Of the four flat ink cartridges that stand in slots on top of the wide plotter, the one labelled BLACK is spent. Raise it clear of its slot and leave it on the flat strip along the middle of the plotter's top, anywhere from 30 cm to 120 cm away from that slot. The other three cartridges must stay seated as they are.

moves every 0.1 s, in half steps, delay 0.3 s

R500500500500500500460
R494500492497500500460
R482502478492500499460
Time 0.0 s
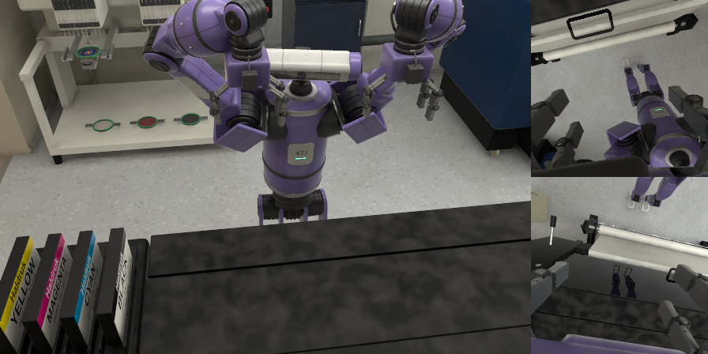C540 R488651485500600500599500512128e434630536 L573650491500600500401500488128e612624557

R464504460486500499500
R445506439479500497460
R433506425473500496460e459526510
R428506422469500497460
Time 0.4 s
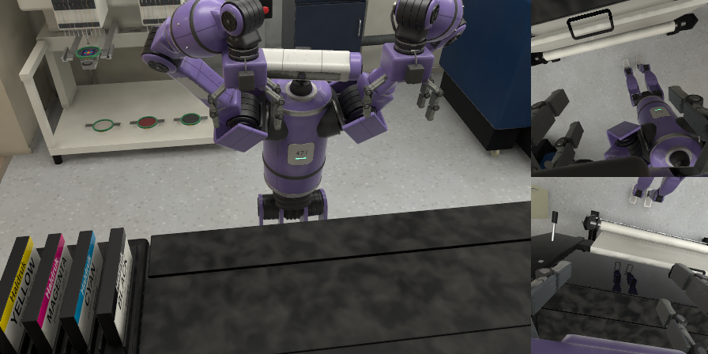C540 R485651482500600496599500512117e433631536 L573650491500600500401500488128e612624557

R431506422469500497471
R432506421469500497500e458540496
R431506419469500497500
R430506421469500497500
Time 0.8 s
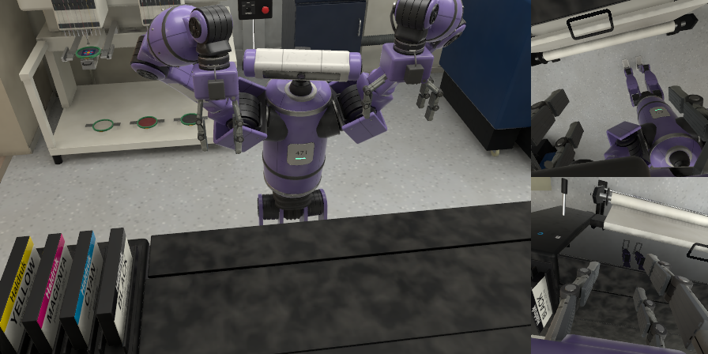C540 R471652466503597476599500512051e425636536 L573650491500600500401500488128e612624557

R430506421469500497500
R431506422469500497500e465542498
R431506422469500497500
R430504421469500497500
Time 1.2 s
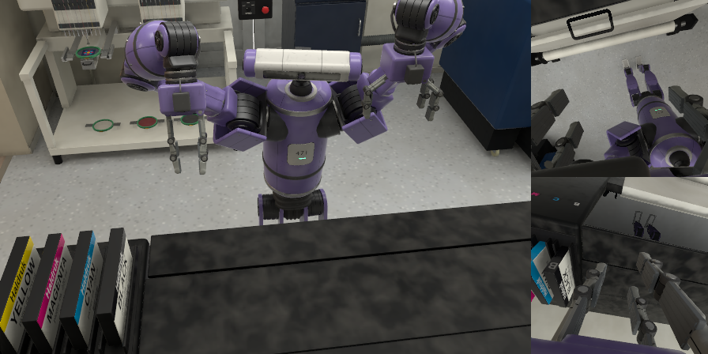C540 R456654448506589455599500513039e417644536 L573650491500600500401500488128e613624557

R431506419469500497500
R431506419468500495500
R435504427471500496500
R442502436475502498500
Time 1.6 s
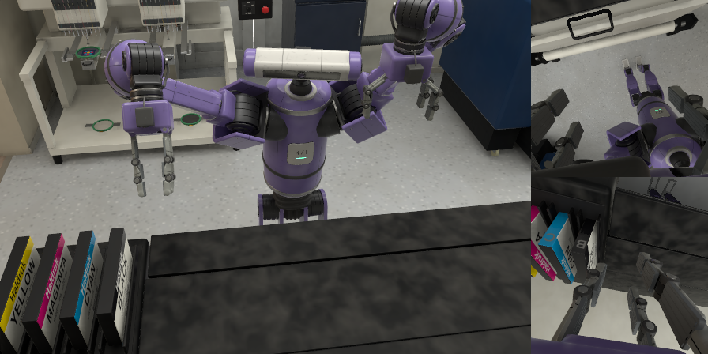C540 R440655431508577437599500513039e410653536 L573650491500600500401500488128e612624557

R458502452480502498500
R475502469486500499500
R487500485492500499500
R495498494
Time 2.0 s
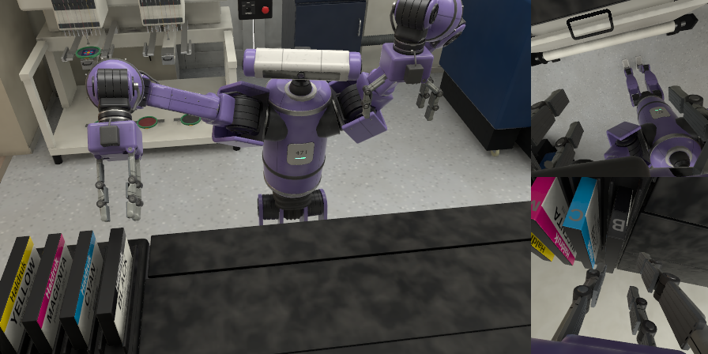C540 R427656416509563423599500512039e407659535 L573650491500600500401500488128e612624557

hold
hold
hold
hold
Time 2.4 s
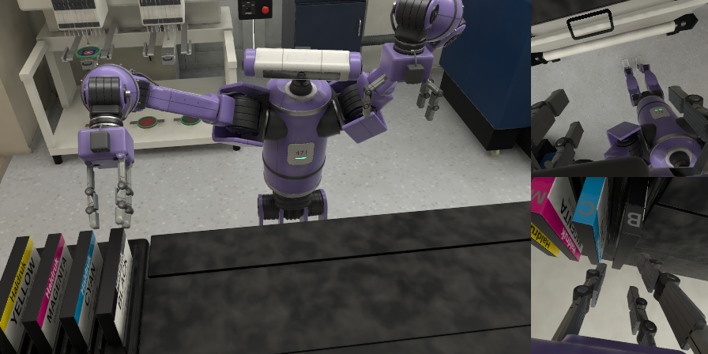C540 R424656412510559420599500512039e406660535 L573650491500600500401500488128e612624557

R504510489497500500500
R505520478494500499500
R506536464493500498500
R506548454492498499500e504506489
R506556451
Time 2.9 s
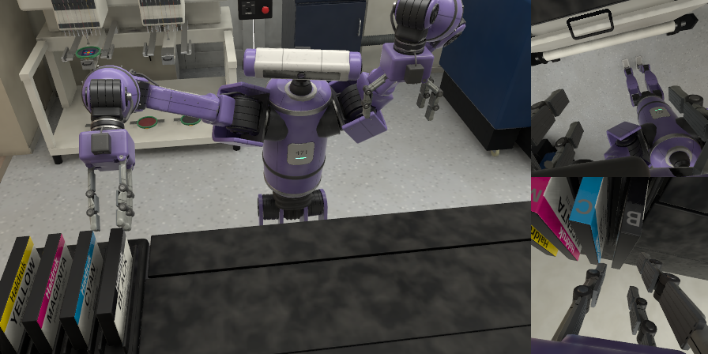C540 R425657411510558419599500512039e406660535 L573650491500600500401500488128e612624557

R506554457
R505546465
R503538472
R500526482
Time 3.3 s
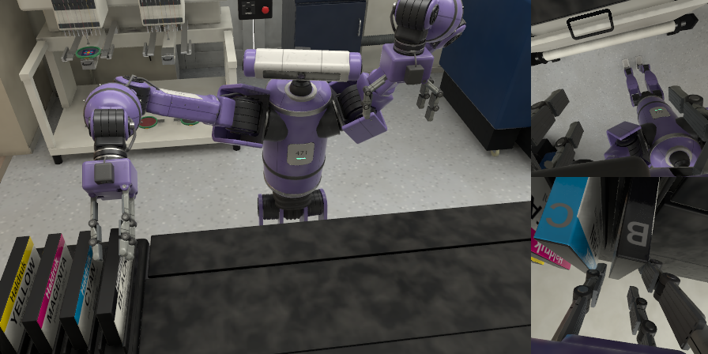C540 R426668401511555417599500513039e406662532 L573651491500600500401500488128e612624556

R501516489
R502506496
R502502499
hold
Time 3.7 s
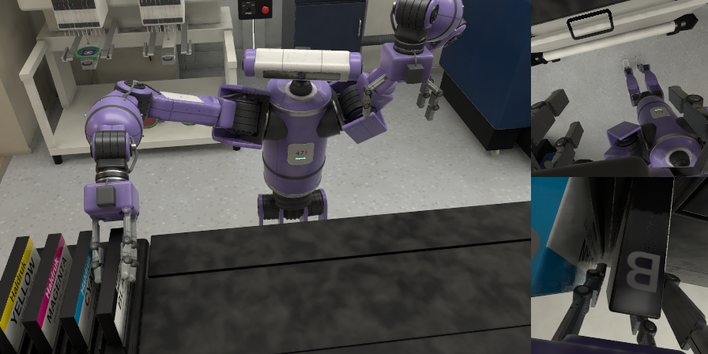C540 R426675396511554417599500513039e408664528 L573650491500600500401500488128e612624557

R500500500500500500480
hold
hold
hold
hold
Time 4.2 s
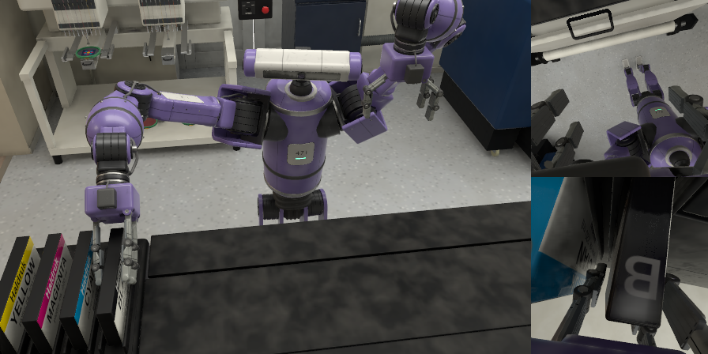C540 R427676395511554417599500513039e408664527 L573650491500600500401500488128e612624557

hold
R500500500500500500493
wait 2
R500488500
R500476500
R501466502
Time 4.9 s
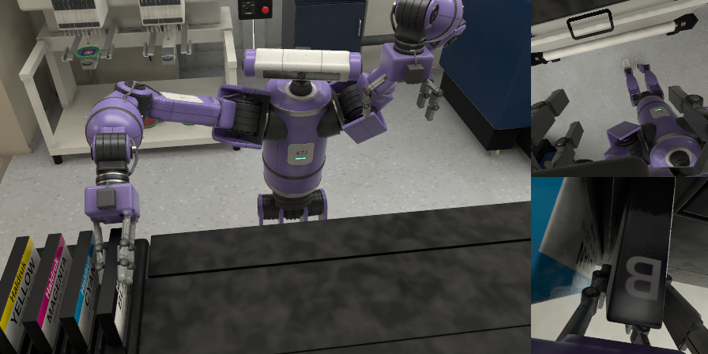C540 R427676395511554417599500513026e408664527 L573650491500600500401500488128e612624557

R503466503e505504491
R503468500e500518484 Le500502497
R502472499e499528477 Le500500500
R502466499e500536472
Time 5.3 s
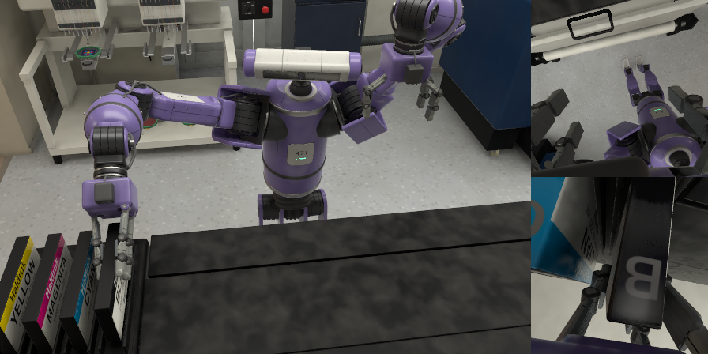C540 R427672395511555417599500513026e409663526 L573650491500600500401500488128e612624557

R510462502e506532469
R534446506
R553436508
R555458507
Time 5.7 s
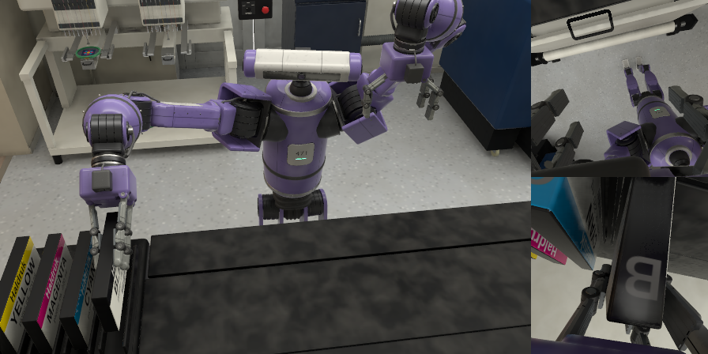C540 R427665395511555417599500513026e409668521 L573650491500600500401500488128e613624557

R538484505
R514496501
R500498500
hold
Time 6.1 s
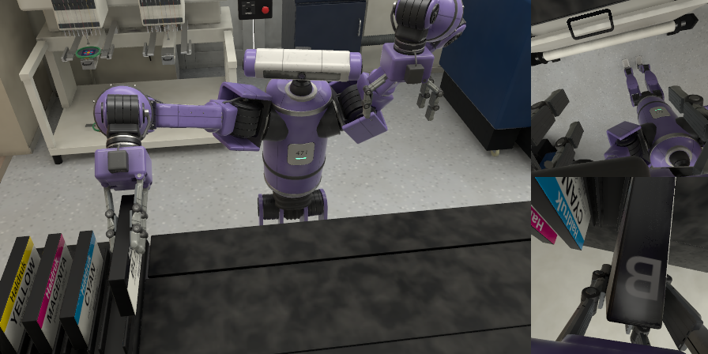C540 R436655396510555417599500513026e413667517 L573650491500600500401500488128e612624557

hold
hold
hold
R501498502
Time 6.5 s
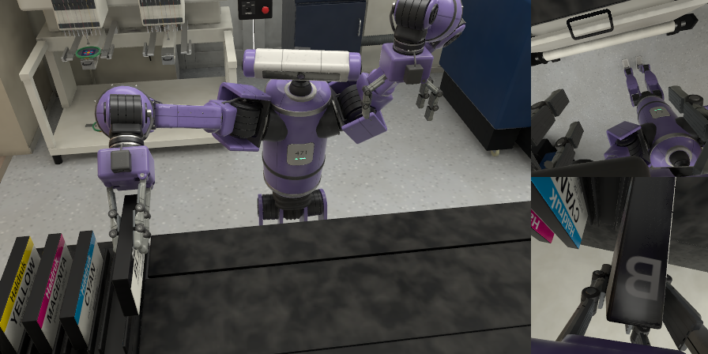C540 R437655396511555417599500513026e414667517 L573650491500600500401500488128e612624557

R501498502
hold
hold
R518500500500498500500
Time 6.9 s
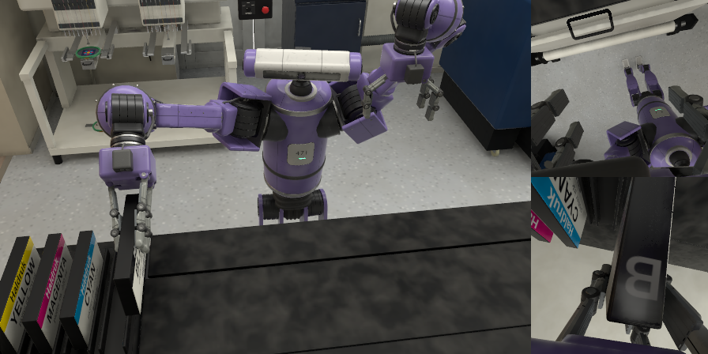C540 R438655396511555417599500513026e414667517 L573650491500600500401500488128e612624557

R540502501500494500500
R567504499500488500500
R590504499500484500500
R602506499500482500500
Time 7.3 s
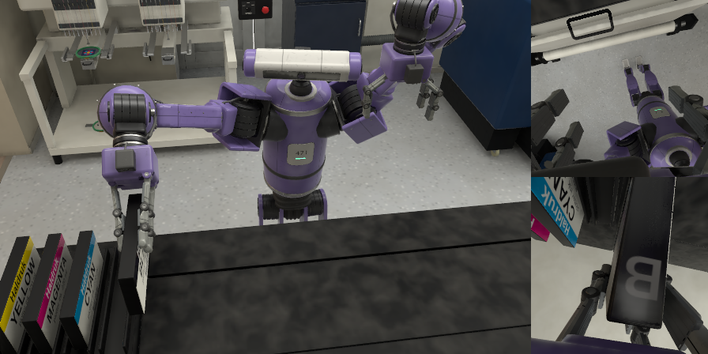C540 R441655397512555417599500514026e414667516 L573650491500600500401500488128e612624557

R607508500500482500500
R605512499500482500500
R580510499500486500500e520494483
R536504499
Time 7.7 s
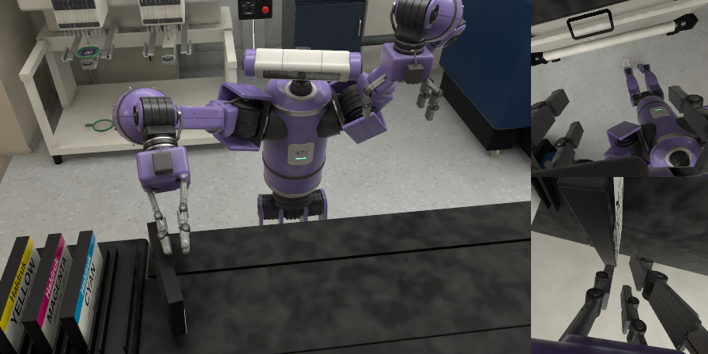C540 R461656396522555419597500526019e417667513 L573650491500600500401500488128e612624557

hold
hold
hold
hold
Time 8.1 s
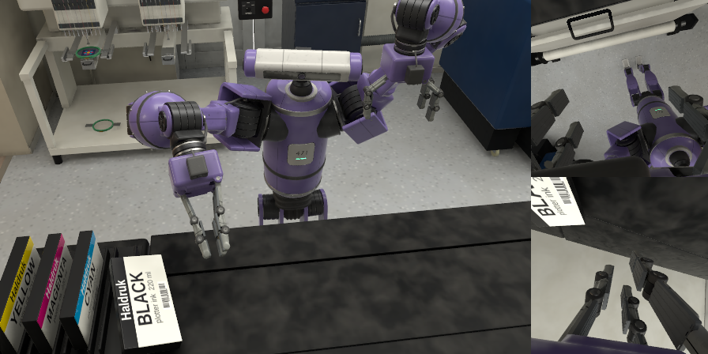C540 R474657396528554421594500533019e421666509 L574651491500600500401500488128e612624557

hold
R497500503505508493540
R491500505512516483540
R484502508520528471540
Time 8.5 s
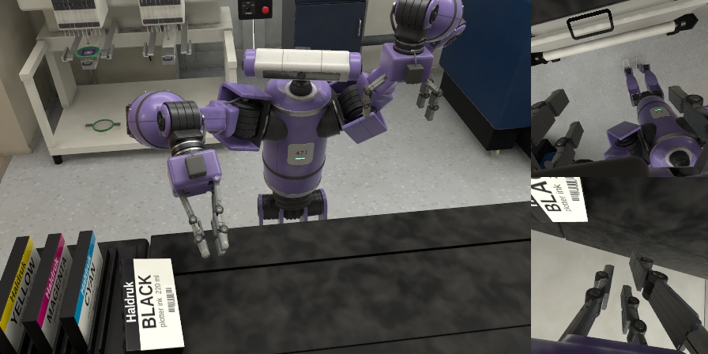C540 R474657396528554421594500533019e421666509 L573650491500600500401500488128e612624557

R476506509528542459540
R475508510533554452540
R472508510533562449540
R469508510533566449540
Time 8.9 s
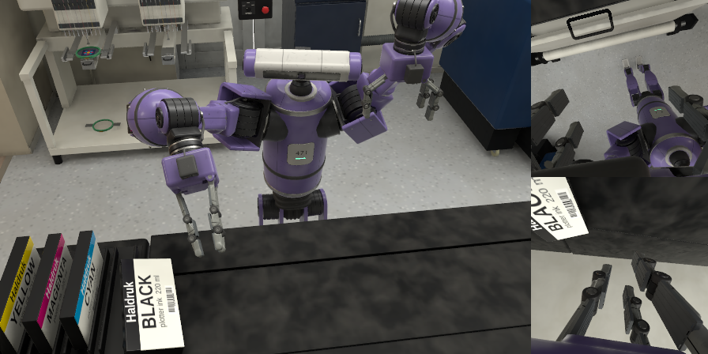C540 R472658397525558422597485521025e422665509 L573650491500600500401500488128e612624557

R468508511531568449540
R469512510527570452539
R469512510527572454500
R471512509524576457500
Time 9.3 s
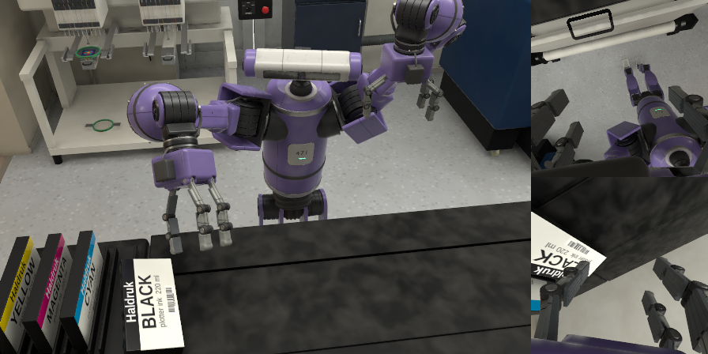C540 R465660400515570430577448464095e426662508 L573650491500600500401500488128e612624557

R471514506521578459500e525484495
R471516506517578460500
R469514507515580462500
R470516504513582466500
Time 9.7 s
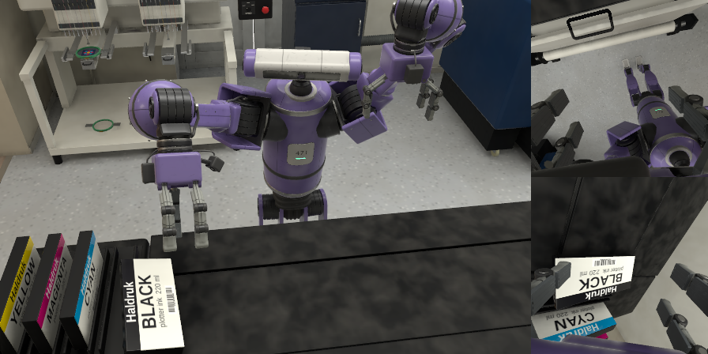C540 R459662402505579439531440426124e430659506 L573650491500600500401500488128e612624557

R471518503511582470500
R471520503508584472500
R473518502505584475500
R474516500503572479500
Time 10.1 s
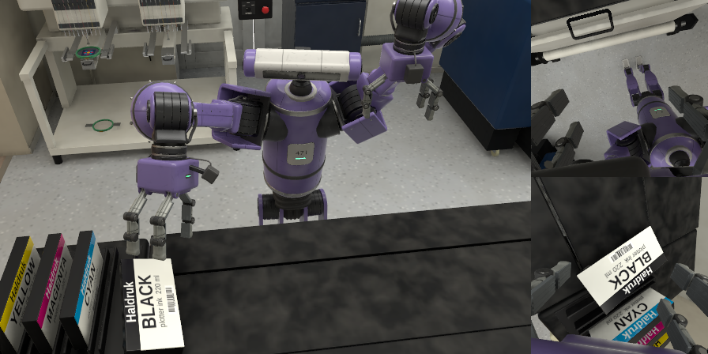C540 R451666403493587450457453423124e436657503 L573650491500600500401500488128e612624557

R480514501501556486500
R486510501499538493500
R493506501499522496500
R497502500
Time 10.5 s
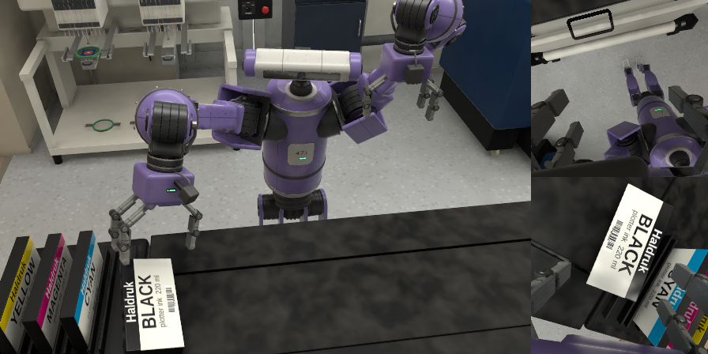C540 R445670403484591461414468460124e443657500 L573650491500600500401500488128e612624557

R499500498500502500500
hold
hold
hold
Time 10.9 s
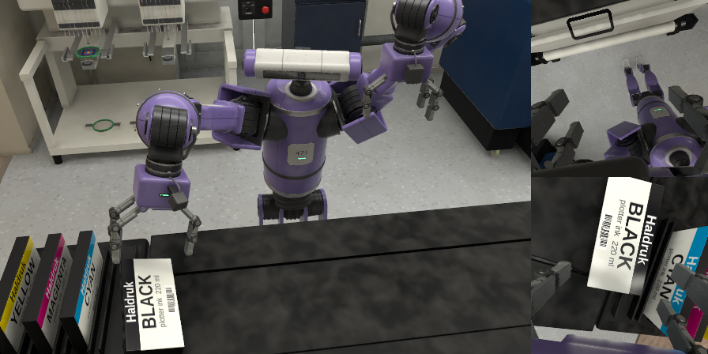C540 R444671403481591464408470474124e446657498 L573650491500600500401500488128e612624557

hold
hold
R497502500
hold
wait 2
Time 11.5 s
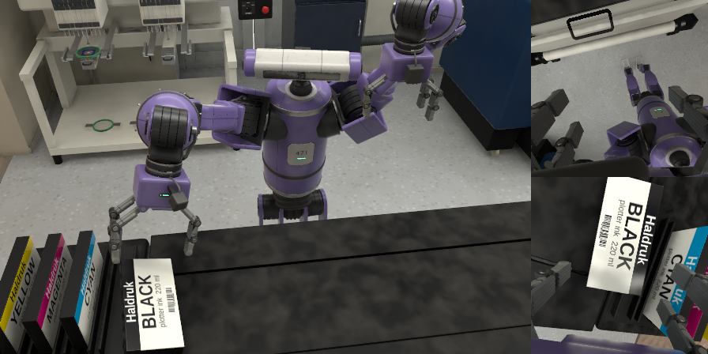C540 R444671403481591464408470474124e446657498 L573650491500600500401500488128e612624557

R501508492
R499522483
R496538473501500502500
R490544466
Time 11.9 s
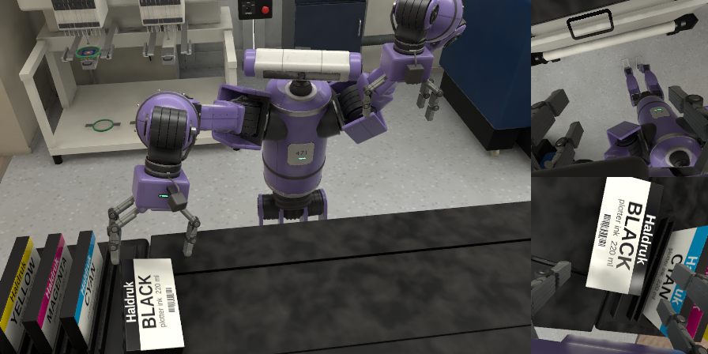C540 R443671403481591464408470474124e446657498 L573650491500600500401500488128e612624557

R493542469
R495534478
R495522488
R498512494
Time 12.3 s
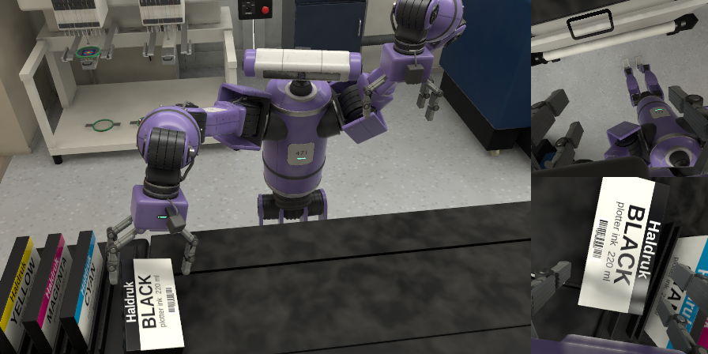C540 R442680397480591464408470474124e449661495 L573651491500600500401500488128e612624557

R499506496
hold
hold
R500500500500500500466
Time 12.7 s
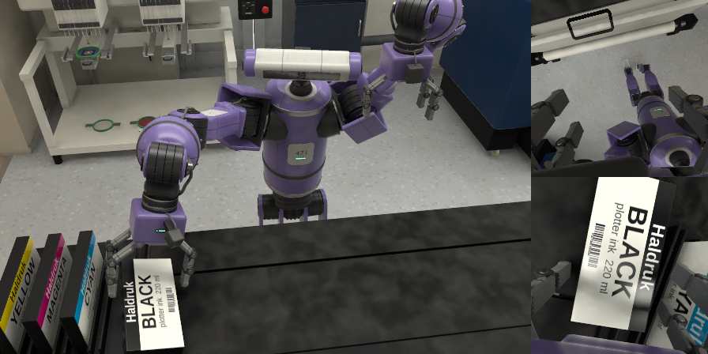C540 R441684394480591464408470474124e449663493 L573650491500600500401500488128e612624557

hold
hold
hold
hold
